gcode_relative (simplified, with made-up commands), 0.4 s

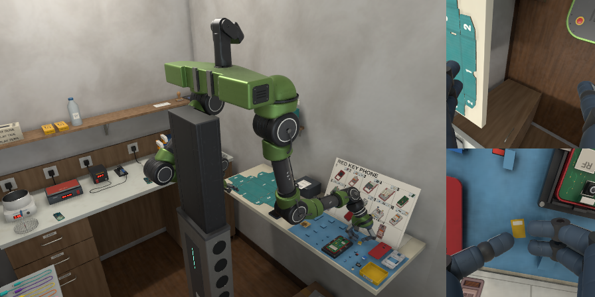R 522 -327 916, 0 -2 -100, -34 94 -2, 13, tips 0 -15 129, 12 15 131, -12 14 131. L 160 232 1010, 45 6 -89, -88 -13 -45, 126, tips 0 75 145, 12 -74 147, -12 -74 147. Base. Camera -588 -930 1931, 49 77 -41, 83 -56 -6

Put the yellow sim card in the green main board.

T1 G91 G1 X0.5 Y-0.2 Z-7.4
T2 G91 G1 X0.3 Y0.0 Z0.0
